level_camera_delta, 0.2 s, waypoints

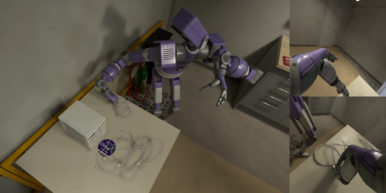R -115 1215 804, -5 100 2, 90 5 -43, 0, tips 17 38 107, 19 51 108, 7 45 64, -10 42 57. L 442 732 565, -64 57 -51, -62 1 79, 96, tips 15 12 123, 21 -106 124, 4 -106 125, -13 -107 122. Camera 1231, 9 80 59, 99 -12 0

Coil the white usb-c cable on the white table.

R471509510501509502500t501505498i501495497r500500500 L500500500
